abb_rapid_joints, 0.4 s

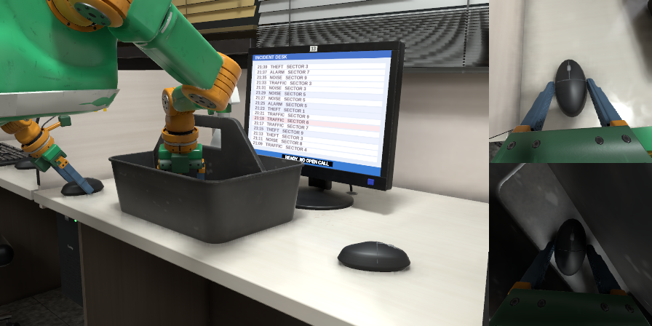R joints 59 -5 -88 66 -124 71 24, 364 80 21, 12 16 -98, 76 -65 -1, 60. L joints -30 51 21 78 -94 38 -42, 330 448 15, 63 -2 -78, -3 -100 0, 60. Torso joints 786. Camera -232 -710 299, 69 70 -18, 72 -70 -1
T_ROB_R: MoveAbsJ [59.3,-4.7,-88.1,66.3,-124.2,70.9,24.0], vmax, fine, tool0;
T_ROB_R: g_MoveTo 60.1;
T_ROB_L: MoveAbsJ [-30.1,51.4,21.4,78.0,-93.8,37.7,-42.4], vmax, fine, tool0;
T_ROB_L: g_MoveTo 60.2;
Set_torso [785.6];

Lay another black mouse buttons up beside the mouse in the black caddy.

T_ROB_R: MoveAbsJ [59.3,-4.7,-88.2,66.3,-124.2,71.0,24.0], vmax, fine, tool0;
T_ROB_R: g_MoveTo 70.0;
T_ROB_L: MoveAbsJ [-30.6,51.5,21.7,78.5,-93.8,37.8,-42.0], vmax, fine, tool0;
T_ROB_L: g_MoveTo 54.1;
